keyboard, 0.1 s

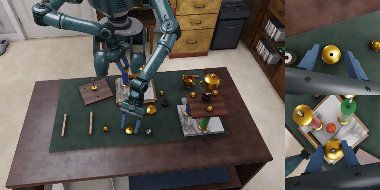R -92 771 849, 33 93 -16, -39 -1 -92, 38. L -64 886 570, -22 85 -48, -91 0 42, 57. Base. Camera 925, 0 76 66, 100 1 0

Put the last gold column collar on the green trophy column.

R> x10 L> f3
